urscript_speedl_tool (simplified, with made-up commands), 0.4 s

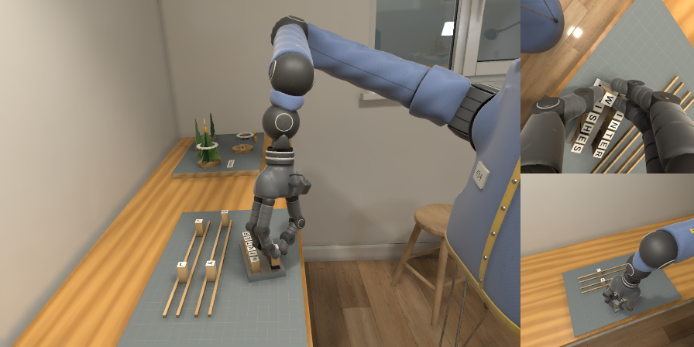R 7 449 704, -9 97 -23, -80 -21 -56, 10, tips 0 -17 176, 15 14 177, -15 17 179. Base. Camera 543, -2 37 93, 100 6 0

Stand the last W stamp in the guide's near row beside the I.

speedl(in_tool([0.001, -0.002, 0.005, 0.00, 0.00, 0.00]), a=5)
rq_move(255)
set_thumb([0.000, 0.000, 0.000])
set_index([0.000, 0.000, 0.000])
set_middle([0.000, 0.000, 0.000])
set_base([0.000, 0.000, 0.000])
